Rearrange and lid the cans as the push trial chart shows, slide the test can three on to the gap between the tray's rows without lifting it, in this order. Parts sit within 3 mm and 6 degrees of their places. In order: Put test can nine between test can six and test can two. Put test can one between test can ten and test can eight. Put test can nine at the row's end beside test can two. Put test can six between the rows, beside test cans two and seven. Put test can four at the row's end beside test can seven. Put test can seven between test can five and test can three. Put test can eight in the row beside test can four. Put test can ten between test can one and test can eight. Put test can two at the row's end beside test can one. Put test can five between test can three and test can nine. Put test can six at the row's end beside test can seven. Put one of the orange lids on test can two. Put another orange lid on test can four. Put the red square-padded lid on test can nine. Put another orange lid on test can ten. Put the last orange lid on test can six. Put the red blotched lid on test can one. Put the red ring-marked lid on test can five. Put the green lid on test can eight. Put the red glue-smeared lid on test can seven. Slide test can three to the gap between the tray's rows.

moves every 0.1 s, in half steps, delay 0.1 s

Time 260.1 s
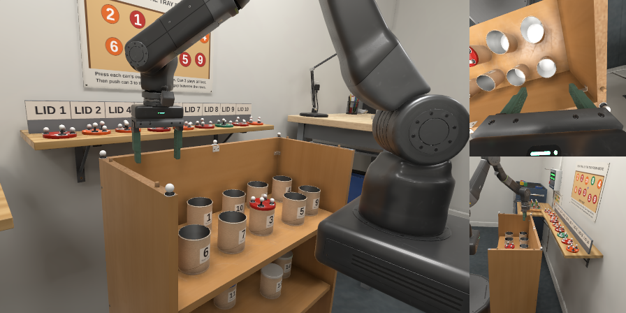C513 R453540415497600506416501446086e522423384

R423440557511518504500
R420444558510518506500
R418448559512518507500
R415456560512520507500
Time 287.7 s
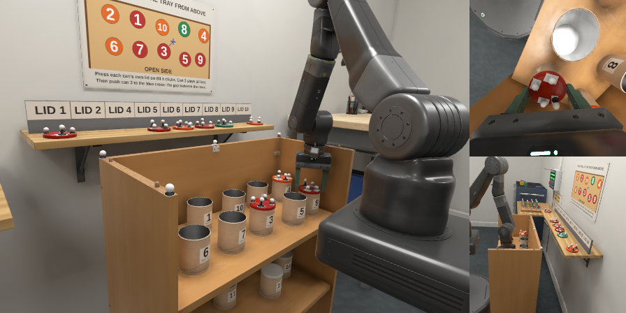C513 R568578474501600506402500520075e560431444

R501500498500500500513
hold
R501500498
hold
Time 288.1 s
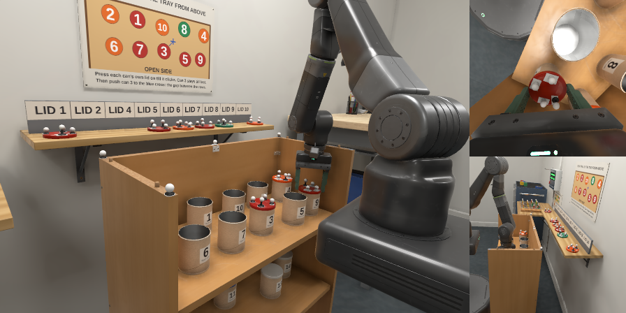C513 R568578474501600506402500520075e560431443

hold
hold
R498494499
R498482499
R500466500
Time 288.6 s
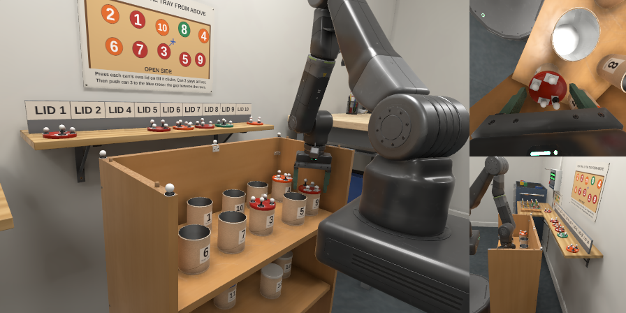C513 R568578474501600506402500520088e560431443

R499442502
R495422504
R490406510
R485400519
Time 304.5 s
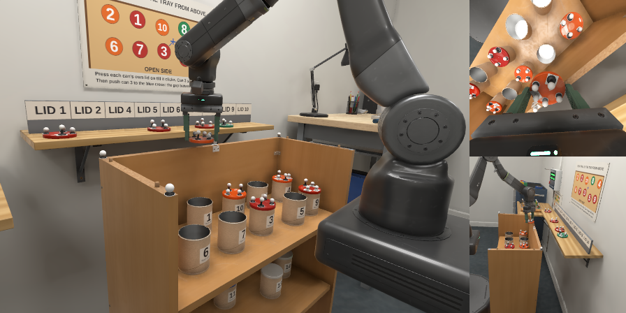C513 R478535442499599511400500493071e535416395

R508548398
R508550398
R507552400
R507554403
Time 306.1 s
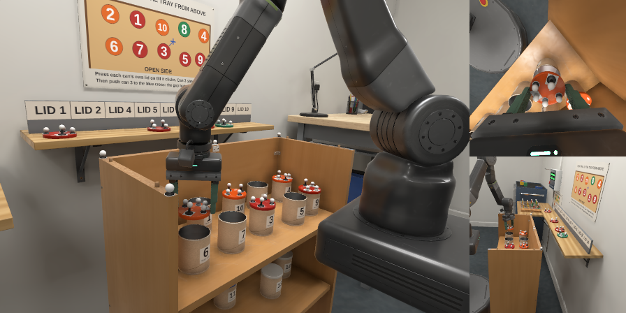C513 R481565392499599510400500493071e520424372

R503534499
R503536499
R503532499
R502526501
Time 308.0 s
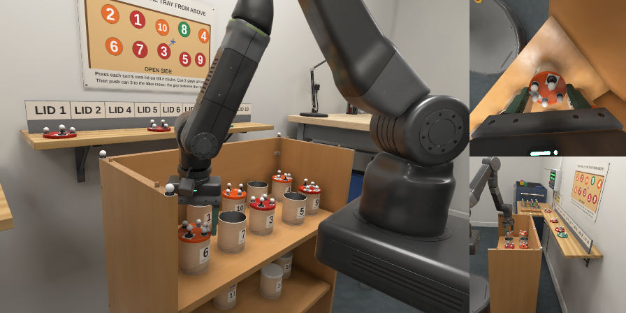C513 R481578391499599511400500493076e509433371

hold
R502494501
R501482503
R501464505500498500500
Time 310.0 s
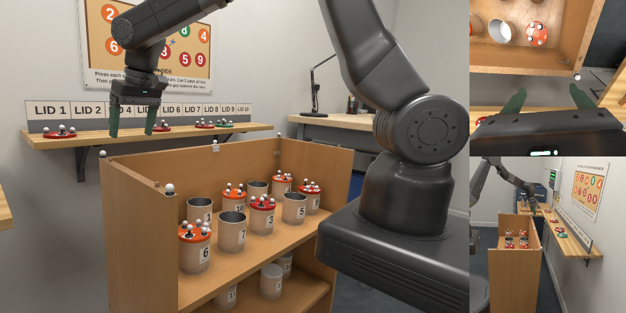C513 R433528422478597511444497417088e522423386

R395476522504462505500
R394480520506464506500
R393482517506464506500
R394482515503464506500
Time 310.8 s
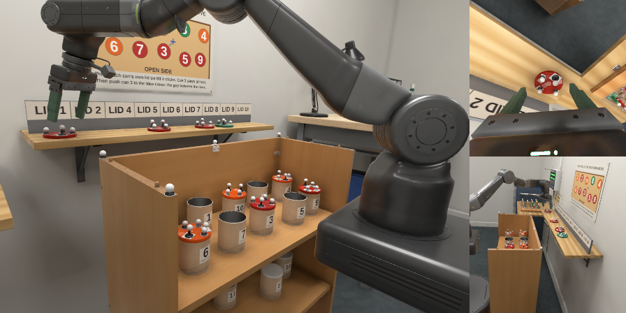C513 R389521430470595504488500401088e494452393

R479492504
hold
hold
hold
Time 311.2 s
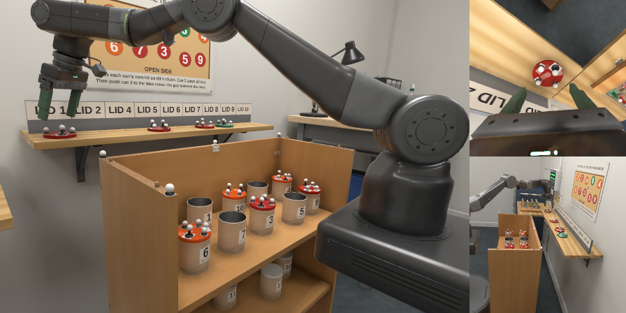C513 R385520431469595504489500401088e489461394

hold
R503516499
R502532497
R502542497
R504540498
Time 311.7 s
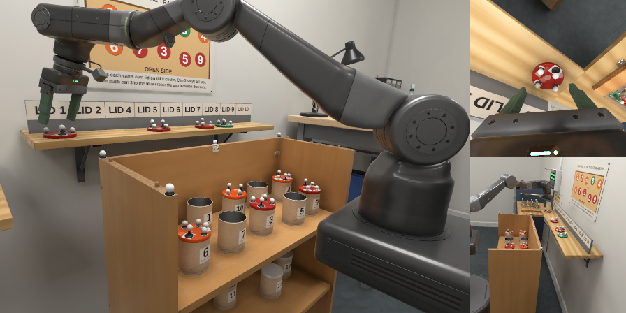C513 R385524430469595504489500401088e489461394

R504532500
R503520499500498500500
R503508499
R503502499
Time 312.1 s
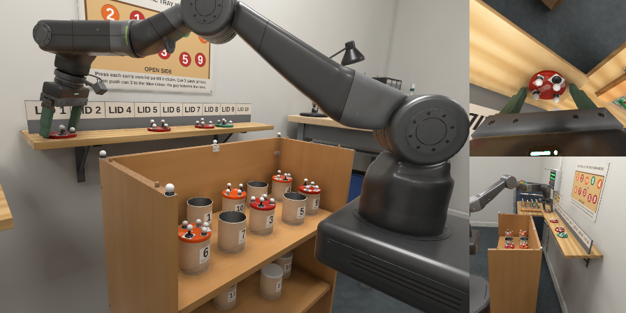C513 R385531430469595504489500401088e489463394

hold
R503498499500500500480
hold
hold
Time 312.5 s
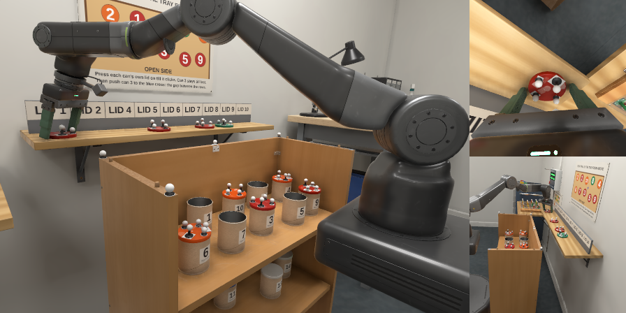C513 R385532430469595503490500401087e489463394

hold
R504496500
R512486500
R525478501
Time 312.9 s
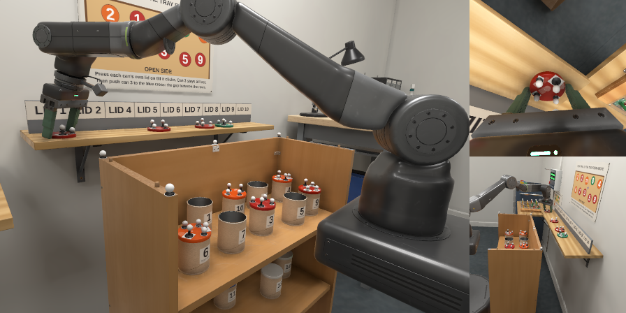C513 R385532430470595503490500401071e489463394

R548474500499500502495
R573476501
R593480498
R604490495
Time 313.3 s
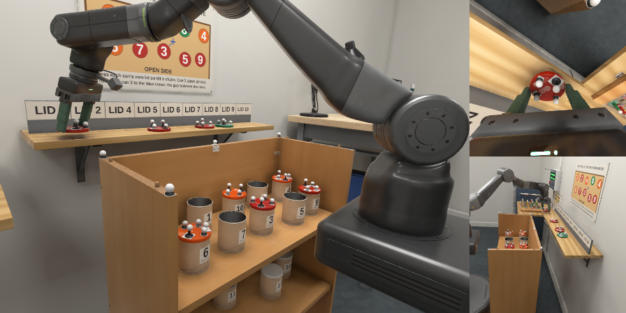C513 R397527430468595503489500401071e496450393

R608498493
R609502491
R607506490
R608508488
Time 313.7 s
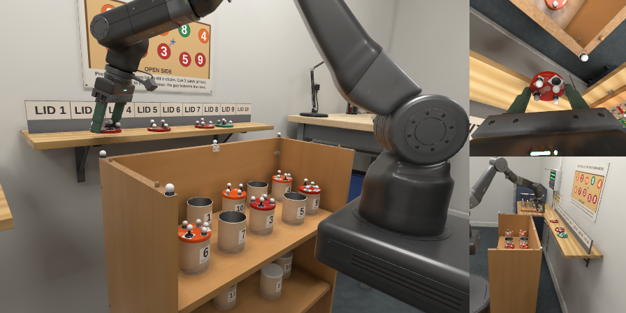C513 R419527428468595503490500401070e512432392

R606510487
R606510487
R605514489
R604518491
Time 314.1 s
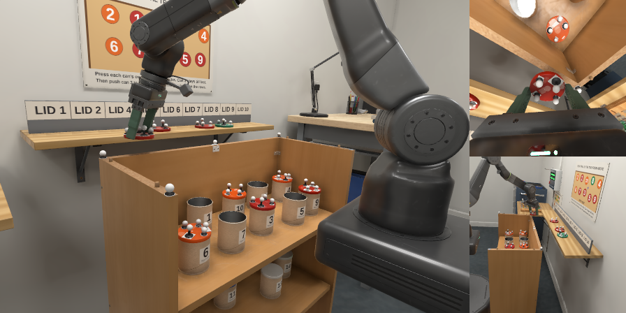C513 R441530426468595503490500401070e525421390

R602526494
R599534500
R591548506
R583562513
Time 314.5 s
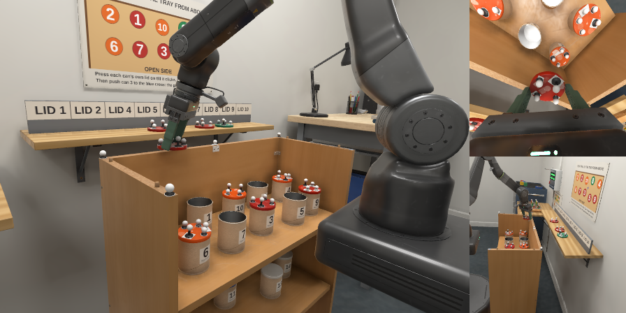C513 R462536425468595503490500401070e536415389

R569576521
R553582528
R535582532
R521574531
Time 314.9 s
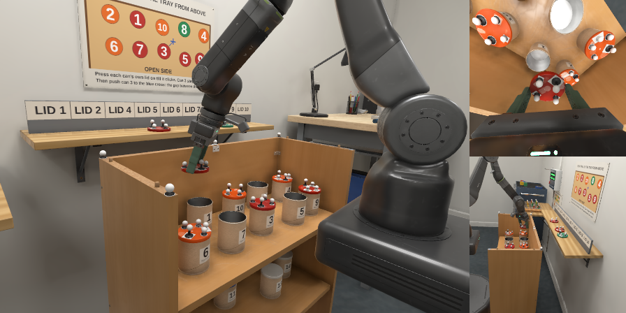C513 R475553430469595503490500401070e533418394

R512556523
R506536517
R502518508
hold
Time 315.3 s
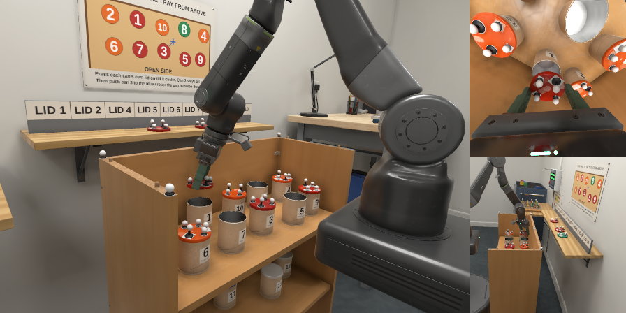C513 R477564435469595503490500401071e525424402

R501498498
hold
R503500499
R502512501
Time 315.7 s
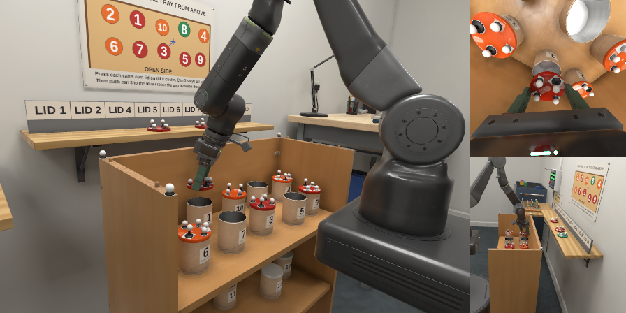C513 R477564435469595503490500401071e524425402

R503526499500500500490
R503536499
R503536499
R503532499
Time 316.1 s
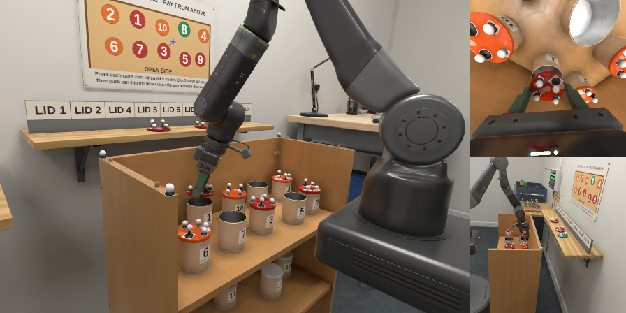C513 R478570435469595503490500401070e521428404

R502524501
R503516499500500500490
R501512498500500500490
R501514498
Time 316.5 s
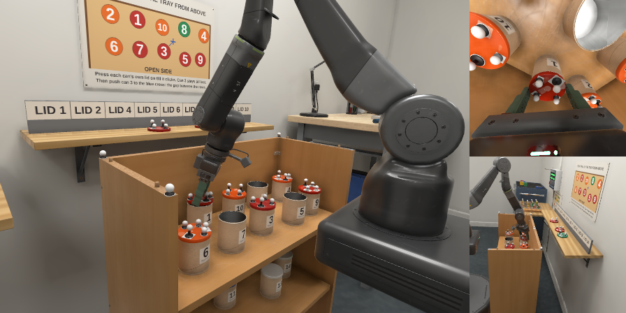C513 R478575435469595503490500401074e517432406

R502516501
R502516501
R501518498
R501520498
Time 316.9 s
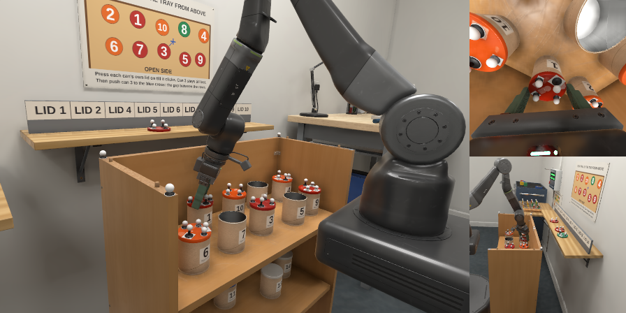C513 R478577435469595503490500401075e515434407

hold
hold
R503508499
R503500499499502497512
R503498499
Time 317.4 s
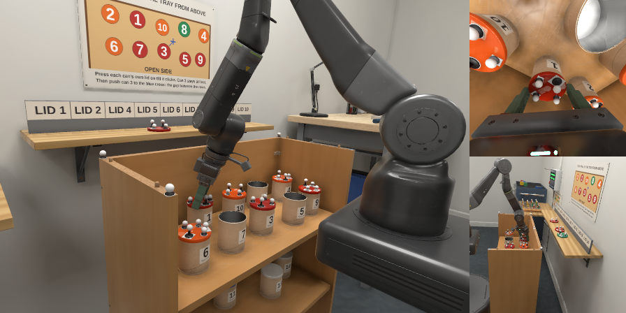C513 R478577435468595503490500401076e515434407

hold
hold
hold
hold
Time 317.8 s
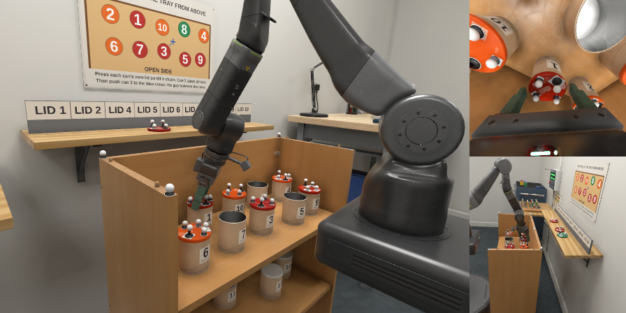C513 R478577435469595503489500401088e515434407

R501496498
R500484500
R502466501
R504440500
R505418499
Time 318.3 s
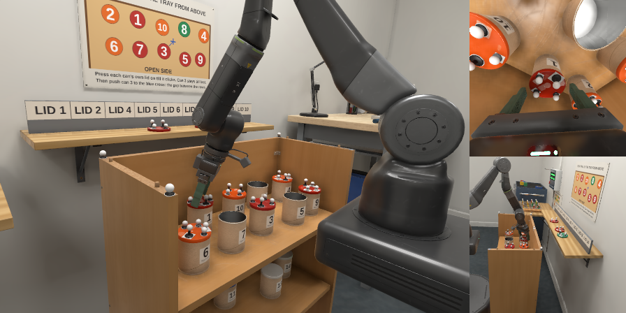C513 R478574435469595503489500401088e518431406

R507402500
R509396501
R510394503500498500500
R508398507499498497500
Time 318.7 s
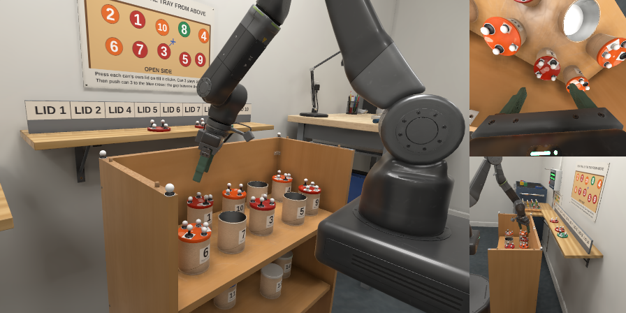C513 R479554435469595503489500401088e532419399

R495408520500498496500
R480420535500498493500
R463434552500496493500
R449444568500496493500
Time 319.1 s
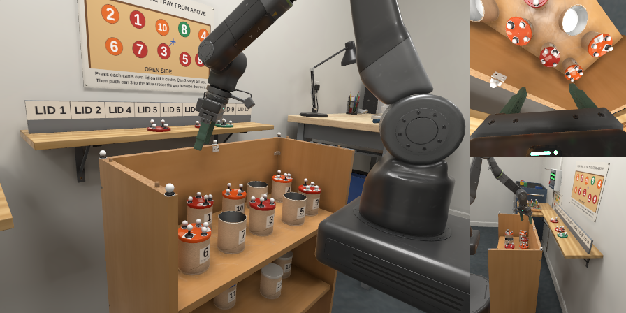C513 R478535439472596503490500400088e544413394

R441456574501496491500
R436466579501496491500
R433474577500496493500
R430480577500496493500
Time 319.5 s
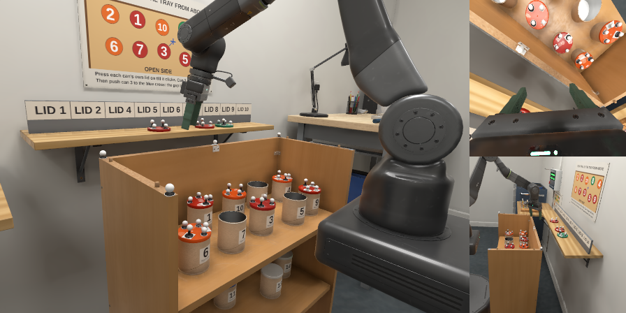C513 R466525454478598502494500400088e537417401

R428484574500496493500
R425486570500496493500
R426490564500498496500
R433496556502498497500
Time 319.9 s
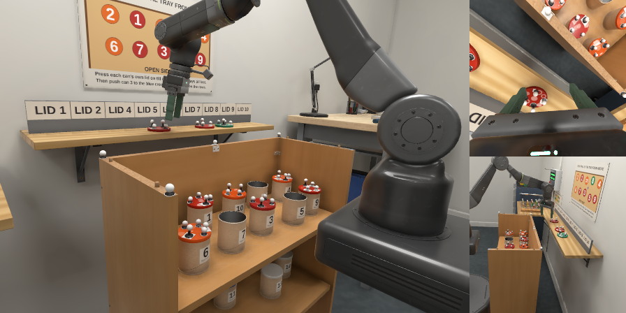C513 R450521470484599500497500400088e523429412

R449500540501498498500
R467500525
R484498512
hold
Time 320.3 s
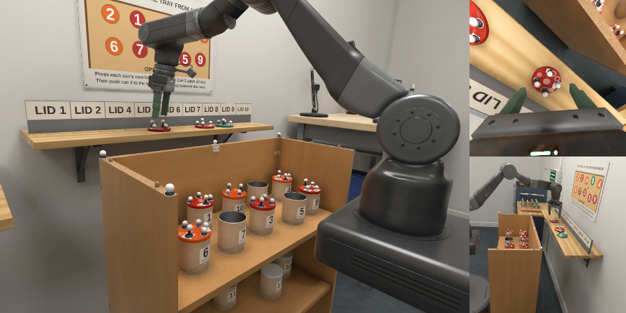C513 R438521479487599500498500400088e513441418

hold
hold
R501516498
R501534498
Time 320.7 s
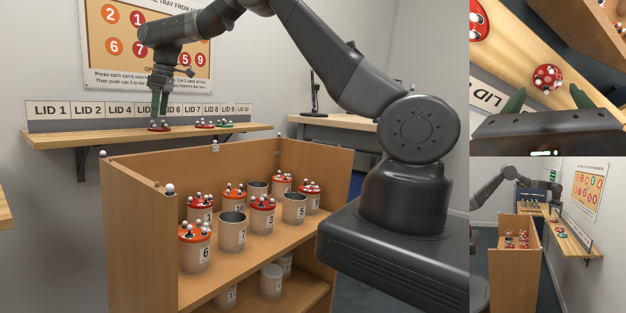C513 R438521480486599500498500400088e513442419

R501544498
R503542499
R503532499
R503522499
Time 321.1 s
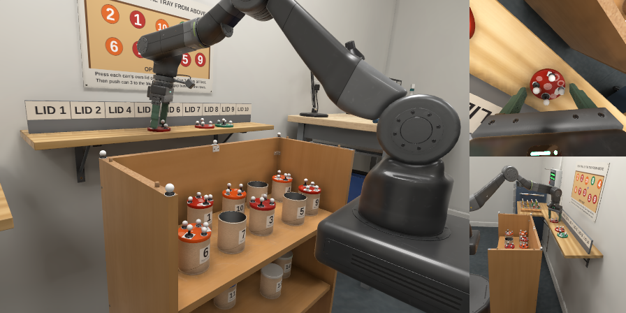C513 R437530480486599500498500400088e511444419

hold
hold
R501498498500500500480
hold
hold
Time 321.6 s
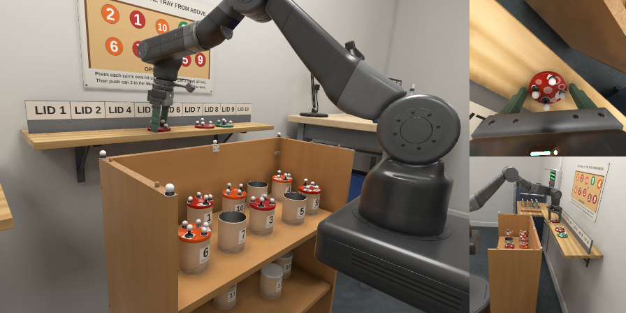C513 R437532480486599500498500400088e511445420

hold
R504496500
R515492497
R530484492
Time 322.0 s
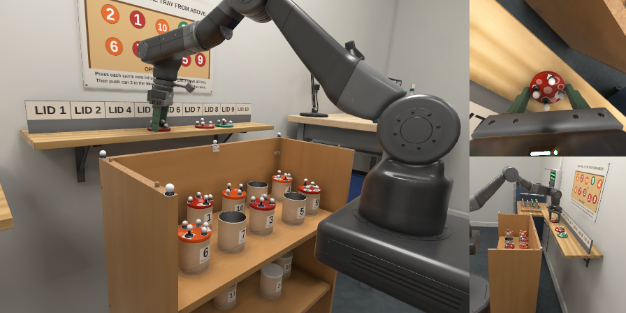C513 R437532480486599500498500400072e511445420

R551476483500500500494
R570468478
R587462474
R597464473
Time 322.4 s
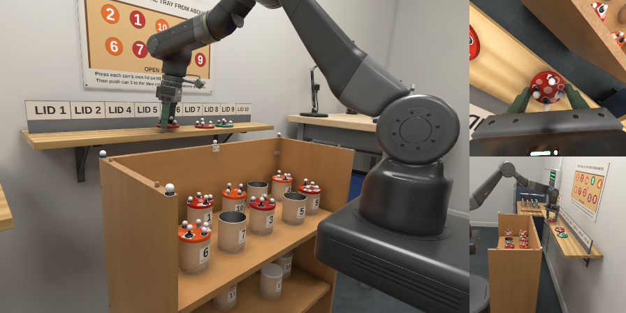C513 R447528477486599500498500400071e518436417

R601474473
R603488474
R603502474
R603514474
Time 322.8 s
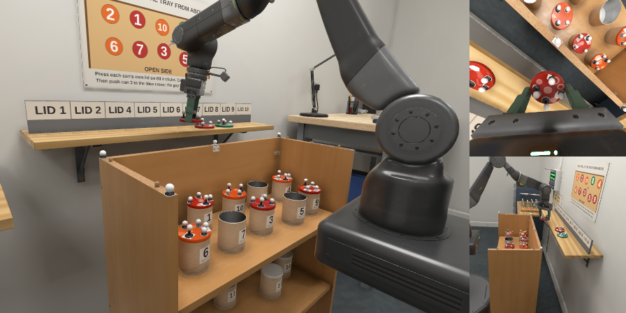C513 R468523471486599500498500400070e533422410

R602526476
R601532477
R598538478
R596542477
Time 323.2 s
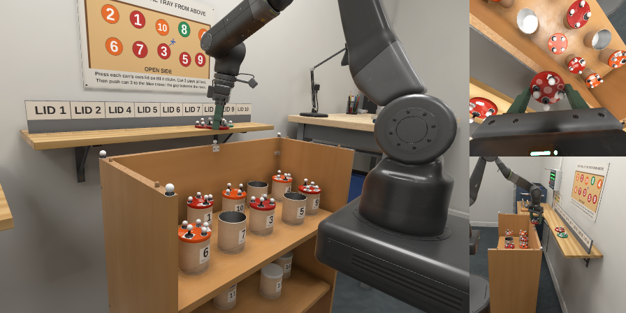C513 R489528466486599500498500400070e544416407

R594546478
R593548479
R593550479
R593552479
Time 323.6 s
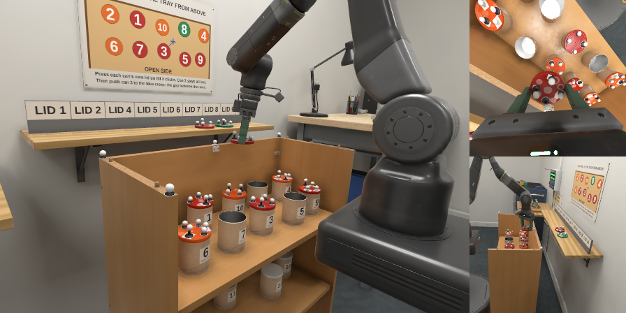C513 R509538462486599500498500400070e551413406

R592552481
R590554480
R589556482
R587556481
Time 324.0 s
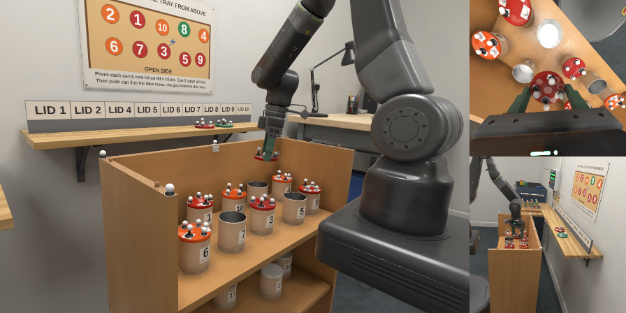C513 R529549458486599500498500400070e555413410

R581554484
R571548485
R553536489
R536524490
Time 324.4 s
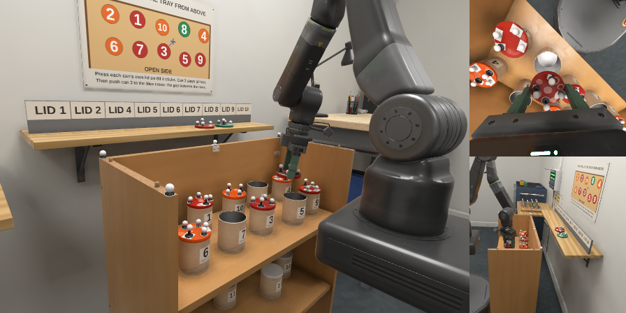C513 R546561455486599500498500400070e557417420

R516512496
R506504497
hold
hold
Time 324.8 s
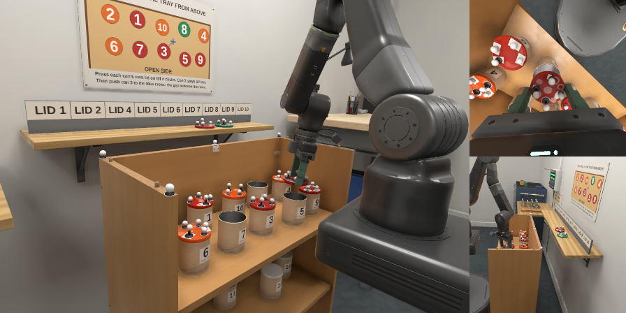C513 R551564454486599500498500400070e557418423

hold
hold
hold
R498500499
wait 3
